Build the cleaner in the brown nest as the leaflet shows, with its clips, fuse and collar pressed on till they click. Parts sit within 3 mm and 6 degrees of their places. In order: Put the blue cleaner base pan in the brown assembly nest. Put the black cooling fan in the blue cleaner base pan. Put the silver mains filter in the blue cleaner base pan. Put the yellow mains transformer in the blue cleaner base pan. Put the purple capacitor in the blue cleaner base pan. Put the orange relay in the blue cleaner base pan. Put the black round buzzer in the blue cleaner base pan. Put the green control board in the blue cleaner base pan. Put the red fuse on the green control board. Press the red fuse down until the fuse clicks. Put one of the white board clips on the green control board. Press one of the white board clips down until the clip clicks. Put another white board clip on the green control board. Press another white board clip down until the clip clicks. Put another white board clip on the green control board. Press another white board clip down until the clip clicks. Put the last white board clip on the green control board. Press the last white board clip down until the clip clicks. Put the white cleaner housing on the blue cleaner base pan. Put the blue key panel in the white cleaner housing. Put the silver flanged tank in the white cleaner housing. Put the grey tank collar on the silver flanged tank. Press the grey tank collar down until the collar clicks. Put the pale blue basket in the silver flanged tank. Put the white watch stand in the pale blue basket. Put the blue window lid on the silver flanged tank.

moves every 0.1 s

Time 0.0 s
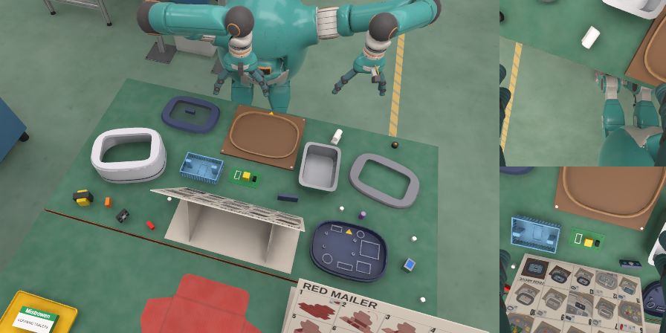C559 R491696432500600499600500503126t500425646i512574647m488574647e429660466 L585709444500600500400500496126t500575645i512426647m488426647e635673496

hold
B504502495
B513506481
B525511463
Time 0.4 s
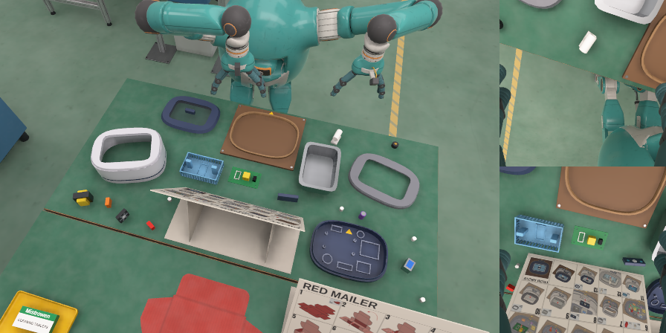C559 R488695430500600499600500499126t500425646i512574647m488574647e428660466 L582709439500600499400500500126t500575645i512426647m488426647e635673491

B535515448
B541517440
B543518438
B539517443
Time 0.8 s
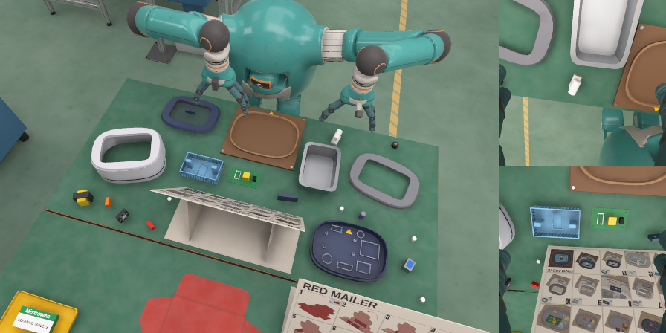C559 R475696417500600499598500482126t500425646i512574647m488574647e422660465 L569709410500600500402500518126t500575645i512426647m488426647e630673454

B531513454
B520508471
B507503489
hold
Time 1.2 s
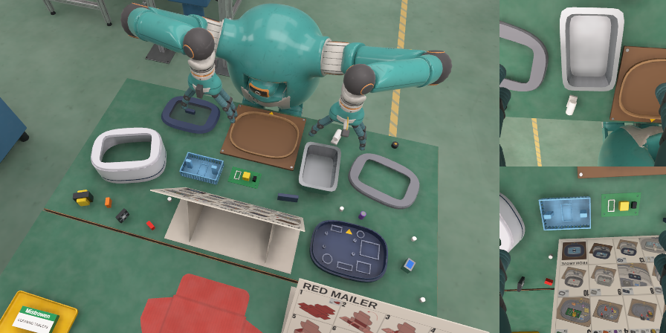C559 R469696412500600500597500474126t500425646i512574647m488574647e418660464 L562710398500600500403500525126t500575645i512426647m488426647e624673433

hold
hold
hold
hold
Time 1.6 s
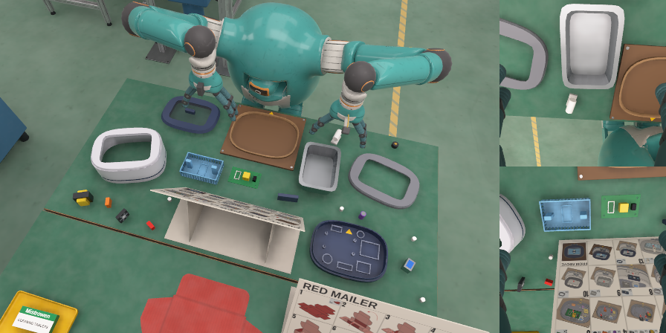C559 R469696413500600500597500475126t500425646i512574647m488574647e419660464 L562709399500600500403500525126t500575645i512426647m488426647e625673434

hold
Rt500501500i500499500m500499500 L500501499500499500500t500499500i500501500m500501500
Rt500509500i500491500m500491500 L502507492500494500500t500495500i500505500m500505500
Rt500512500i500488500m500488500 L504514483500488500500e500508494
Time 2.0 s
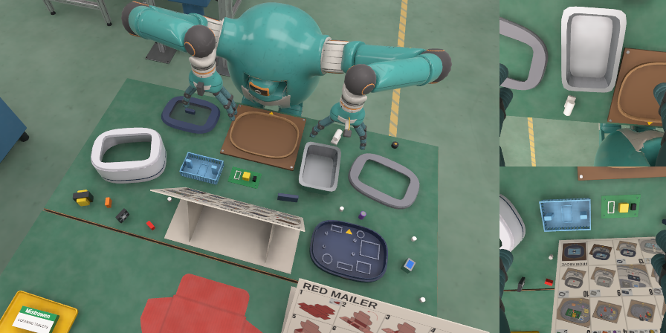C559 R469696413500600499597500475121t500430646i512568647m488568647e419660464 L563711397500600500402500519126t500572646i512429647m488429647e624674434

Rt500511500i500489500m500489500 L506523472500481500500t500495500i500505500m500505500
Rt500508499i500490499m500490499 L507531462500475500500t500495501i500503501m500503501
Rt500507500i500489500m500489500 L508535457500471500500t500479504i500516503m500516503
Rt500506500i500489500m500489500 L509537455500469500500t500496501i500504501m500504501
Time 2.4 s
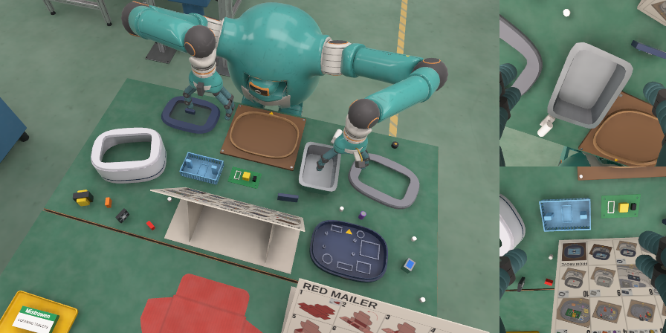C559 R469696413500600499597500475096t500441646i512555647m488555647e419660464 L566725380500600500402500480104t500560648i512439649m488439649e623678429

Rt500506500i500488500m500488500 L510537455500469500500t500484502i500514502m500514502
Rt500507500i500489500m500489500 L510537455499469500500t500510497i500493498m500493498
Rt500508500i500489500m500489500 L510538454499468500500
Rt500508500i500488500m500488500 L509538454499468500500t500512497e478510479
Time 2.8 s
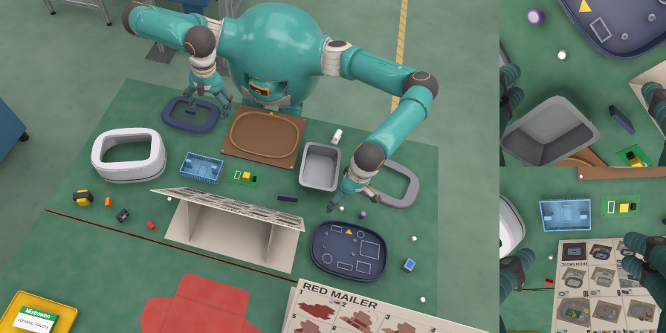C559 R469696413500600499597500475075t500449646i512542647m488542647e419660464 L571741360500600501422500437112t500565646i512436648m488436648e616683421

Rt500508500i500488500m500488500 L509537454499469500500e475511479
Rt500509500i500488500m500488500 L509536454499469500500i500498499m500498499
Rt500509500i500488500m500488500 L509536456500470500500
Rt500510500i500490500m500490500 L507532461499473499500
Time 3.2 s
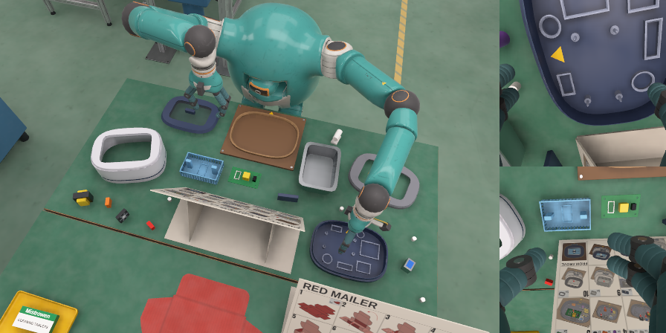C559 R469696413500600499597500475051t500460646i512528647m488528647e419660464 L575757341500600501458501409117t500568645i512433647m488433647e604690411

Rt500512500i500494500m500494500 L505524470499480499500
Rt500512500i500496500m500496500 L504516479499486500500
Rt500512500 L502508490499493500500
Rt500511497i500490497m500490497 L500503497
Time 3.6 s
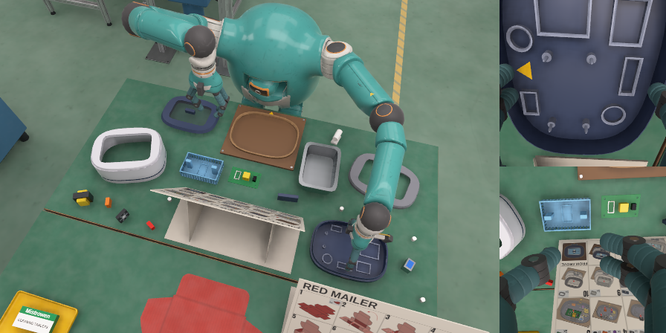C559 R469696413500600499597500475032t500473646i512523647m488523647e419660464 L576763334500600500474500403118t500568645i512433646m488433646e595698406

Rt500503500i500499500m500499500
Rt500501500i500501500m500501500
L500500500t500503500i500497500m500497500
L501504500t500504500i500496500m500496500
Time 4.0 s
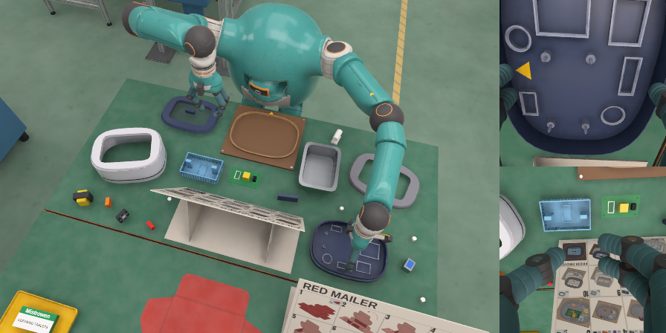C559 R469696413500600499597500475029t500476645i512522646m488522646e419660464 L576763334500600500474500403121t500570645i512432646m488432646e595698406

L502510500
L502512500
L501511501
L500508501500500501500
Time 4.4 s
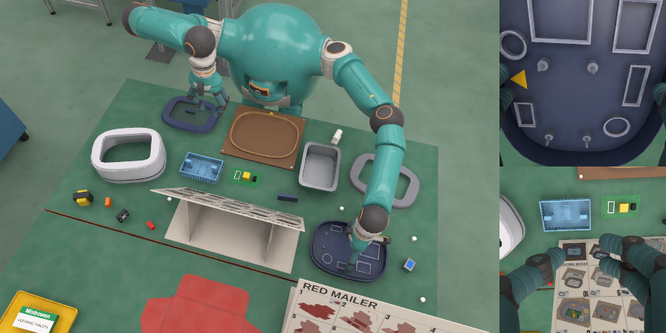C559 R469696413500600499597500475029t500476645i512522646m488522646e419660464 L577768334500600500474500403126t500572645i512429646m488429646e596700406

L499505500
hold
L500501500
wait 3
Lt500507498i500494499m500494499
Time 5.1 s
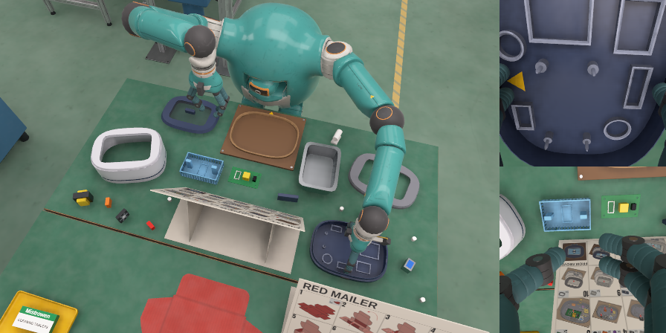C559 R469696413500600499597500475029t500476645i512522646m488522646e419660464 L577769334500600500474500403126t500572645i512429646m488429646e596700406

hold
Lt500507498i500494498m500494498
Li500492497m500491497
Li500489495m500489495
Lt500506497i500487494m500487494
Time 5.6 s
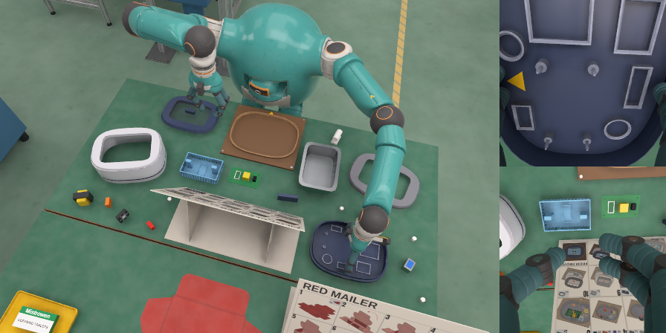C559 R469696413500600499597500475029t500476645i512522646m488522646e419660464 L577769334499600499474499403126t500573646i512425646m488425646e596700406

Lt500509496i500485493m500483491
Lt500511494i500484491m500481489
Lt500514493i500482490
hold
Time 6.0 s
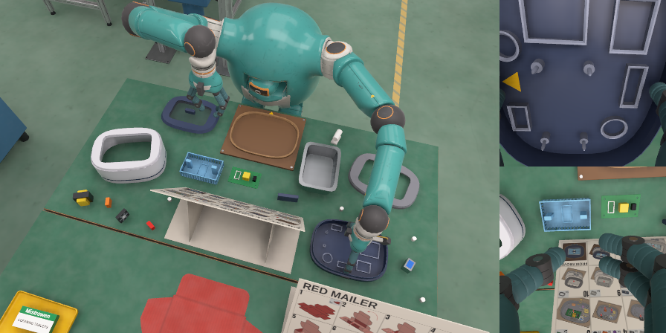C559 R469696413500600499597500475029t500476645i512522646m488522646e419660464 L577769334499600499474499403126t500570646i512421645m488421645e596700406

hold
L500491502
L500480505
L499468516
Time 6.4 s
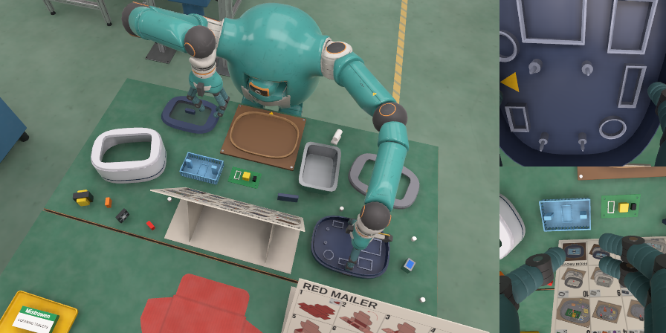C559 R469696413500600500597500475029t500476645i512522646m488522646e419660464 L577764336500600500474499403126t500569647i512420644m488420644e597698407

L499464531501501500500
L499469544501502500500
L498478551501503500500e539477529
L492482554501503500500e534481529
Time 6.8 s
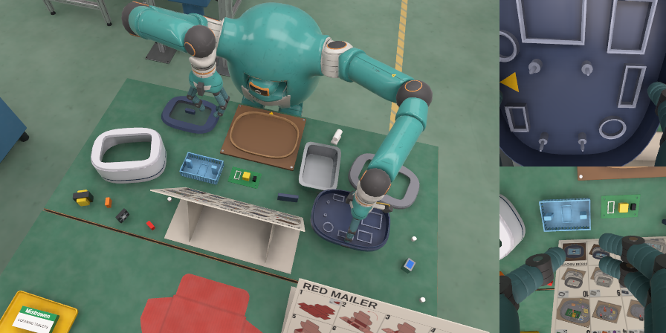C559 R469696413500600499597500475029t500476645i512522646m488522646e419660464 L576752355500600500471500404126t500568647i512420644m488420644e613687417

L485481553501503500500
L476481551501503500500
L469481547501503500500
L466483542501503500500
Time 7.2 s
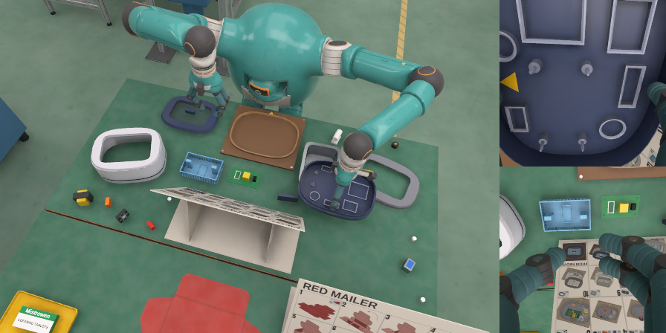C559 R469696413500600500597500474029t500476645i512522646m488522646e419660464 L565744376500600500467500406126t500568647i512420644m488420644e621682425

L467485536501503500500
L475495525501502500500
L486507514
L494508506
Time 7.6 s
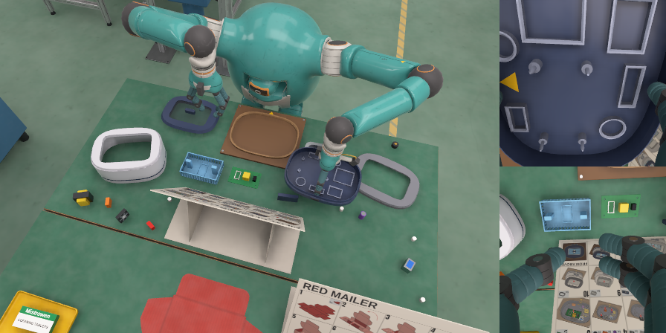C559 R469696413500600500597500475029t500476645i512522646m488522646e419660464 L556743386500600500465500406126t500568647i512420644m488420644e619680425

hold
hold
B500500501
B500498508
B500495523
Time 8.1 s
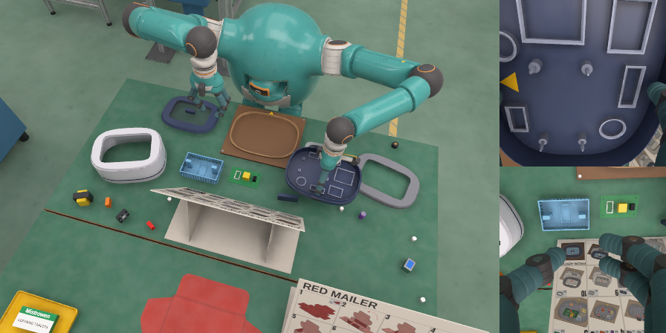C559 R470696413500600499597500475029t500476645i512522646m488522646e419660464 L557744386500600501466501406126t500568647i512420644m488420644e620680425

L499499500 B501491540
B501488554
B501487563
B501486566
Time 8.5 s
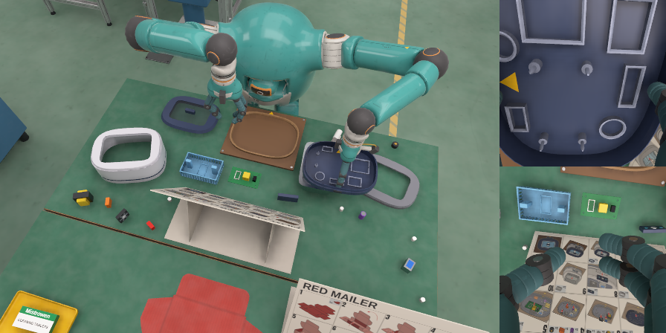C559 R484696406500600500600500493029t500476645i512522646m488522646e424660449 L574743395500600501483501402126t500568647i512420644m488420644e628680442

B501487562
B501488554
B501491540
L500500500 B501495524
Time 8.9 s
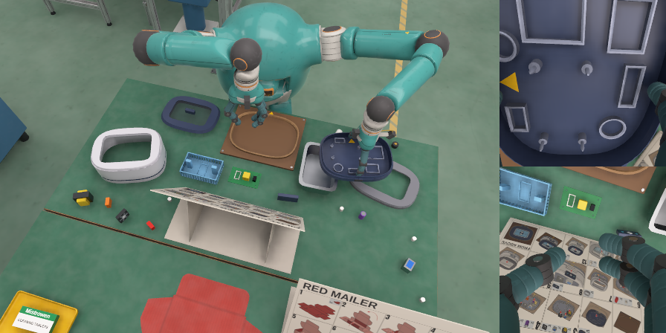C559 R496696403500600500600500508029t500476645i512522646m488522646e432660435 L587743405500600500497500400126t500568647i512420644m488420644e634680461

hold
hold
hold
hold
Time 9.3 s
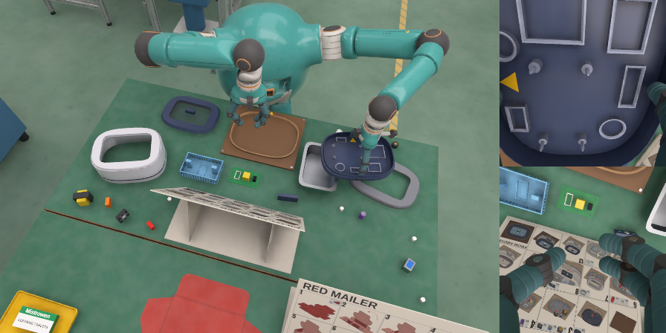C559 R497696402500600499600500508029t500476645i512522646m488522646e433660434 L588744405500600501498501400126t500568647i512420644m488420644e635680463

hold
hold
R491504499500502500500 L490499506500501500500
R479510497500504500500 L478499513500502500500
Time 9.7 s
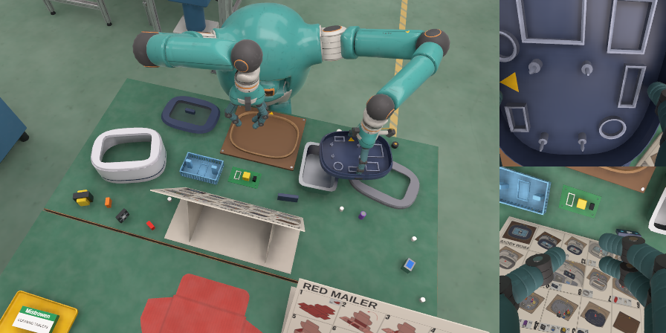C559 R495697402500600499600500506029t500476645i512522646m488522646e431661434 L585744407500600501497501400126t500568647i512420644m488420644e635680463

R464518494500506500500 L462501520500504500500
R455525492500507500500 L451503526500505500500
R449529491500509500500 L446504530500505500500e480488482
R447530491500509500500 L444505531500505500500e474485478
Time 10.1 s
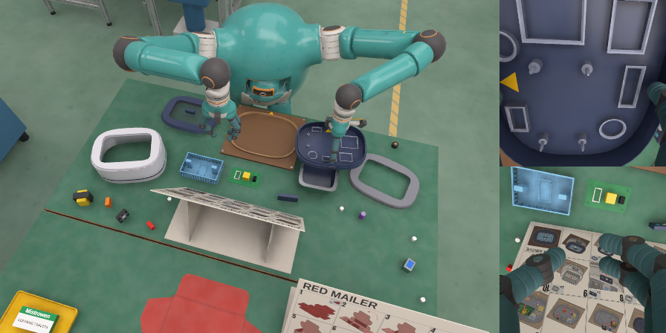C559 R475708398500600499600500494029t500476645i512522646m488522646e416667437 L564745418500600500490500400126t500568647i512420644m488420644e629677457

R446530491500509500500 L443505532500505500500e468486474
R447530490500509500500 L443505532501505500500e463486473
R447531488501510500500 L444505532501505500500e456486473
R448531485500510500500 L444504531500506500500e451486475
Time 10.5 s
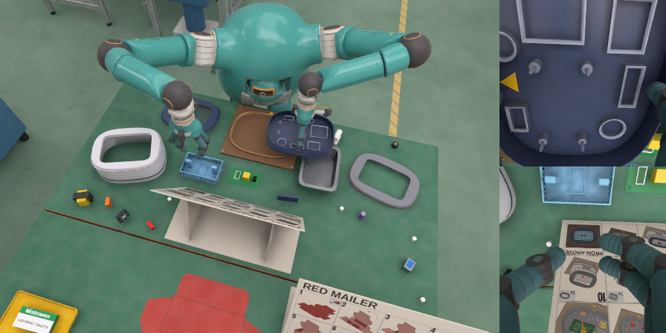C559 R451721393501600500598499480029t500476645i512522646m488522646e400676445 L539748432501600500482500402126t500568647i512420644m488420644e612670445

R449530483500510501500 L443504531500506501500e445488477
R450530481500509501500 L444507531500505501500e442491480
R451531478500509500500 L451517527500504501500e443498482
R451531476500509500500 L462527521501504500500e449505484
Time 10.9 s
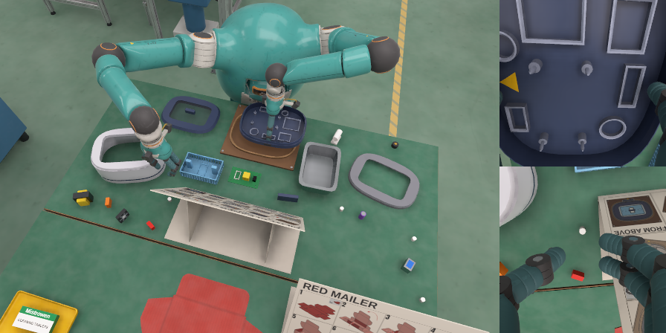C559 R432733386500600500595500468029t500476645i512522646m488522646e393683449 L518752444500600500476500403126t500568647i512420644m488420644e587667436

R452530474500510501500 L477529512
R454530473499510501500 L491525504500501501500
R455530472499509500500 L499514500
R455529471499509500500
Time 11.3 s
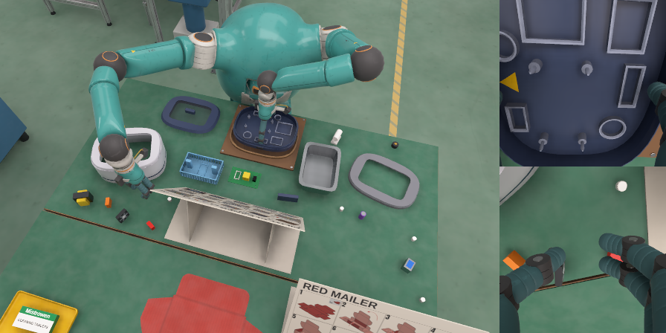C559 R409748373501600500588500453029t500476645i512522646m488522646e393688447 L512762447500600500473500404126t500568647i512420644m488420644e577670432

R457528473499509501500 L500500499
R461527475499508501500e513511479
R473523482500506500500
R485517489
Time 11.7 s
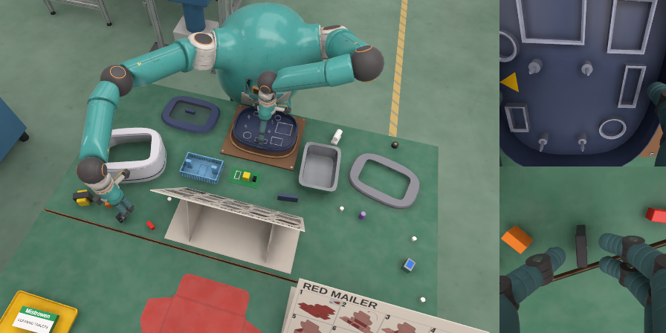C559 R394759363501600501583500444029t500476645i512522646m488522646e398694438 L512762447500600500473500404126t500568647i512420644m488420644e577670432

R493510495499501501500
hold
hold
hold
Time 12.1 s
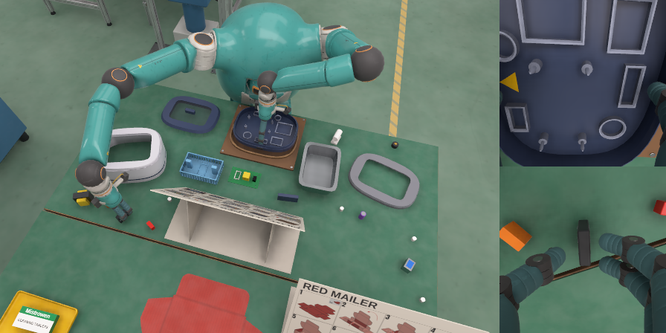C559 R393761363500600500583500444029t500476645i512522646m488522646e398695437 L512762447500600500473500404126t500568647i512420644m488420644e577670432

L498501497498500501500
L497502494496500502500
L498502496496500501500
L499503499
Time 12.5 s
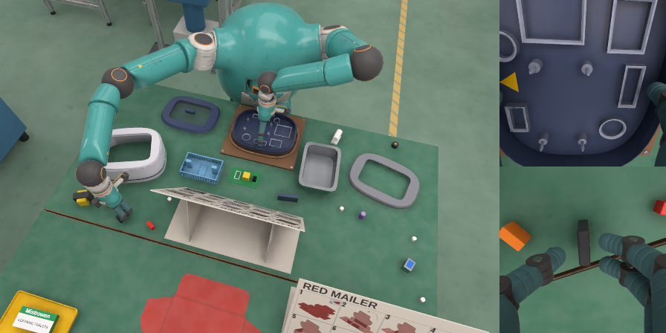C559 R393761363500600500583500444029t500476645i512522646m488522646e398695437 L511763445498600495474495404126t500568647i512420644m488420644e576670432

L500505500
L500506500
L500506500
L500506500
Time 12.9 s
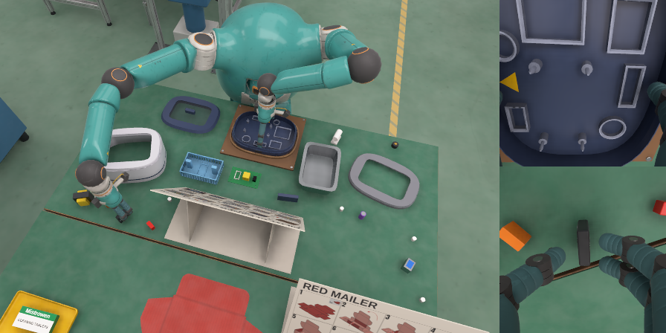C559 R393761363500600500583500444029t500476645i512522646m488522646e398695437 L511766445498600495474495404126t500568647i512420644m488420644e575671431

hold
hold
hold
R500505499t500505500i500495500m500495500 L500499500t500501498i500511502m500511503
R500510498
